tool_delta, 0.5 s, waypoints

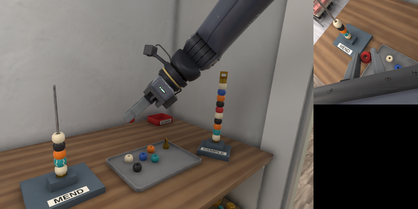R -58 143 462, -71 70 5, 6 0 100, 24. Base. Camera 314, 1 24 97, 100 -4 0

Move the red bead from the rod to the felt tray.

R390528533498500502492 B500500500
